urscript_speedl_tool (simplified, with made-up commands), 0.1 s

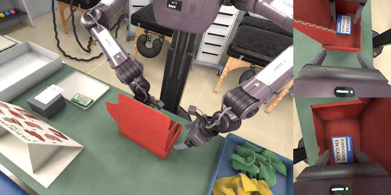R 46 663 474, 22 97 -13, -52 0 -85, 83. L 182 618 388, -43 86 26, 52 0 85, 100. Base. Camera 1508, 4 72 69, 100 -6 0

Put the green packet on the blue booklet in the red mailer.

right: speedl(in_tool([-0.085, -0.048, -0.181, 0.00, 0.00, 0.00]), a=5)
right: rq_move(63)
left: speedl(in_tool([0.000, 0.000, 0.000, 0.00, 0.00, 0.00]), a=5)
left: rq_move(22)
set_base([0.000, 0.000, 0.00])
